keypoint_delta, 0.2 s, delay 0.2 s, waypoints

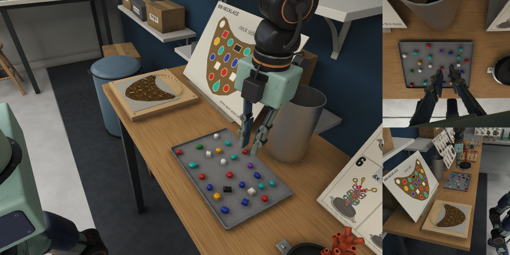R 135 366 403, -2 100 1, 70 2 -72, 19. Base. Camera 489, 1 63 77, 100 -2 0

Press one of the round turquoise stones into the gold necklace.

R535561476502499501502499501 B500500500
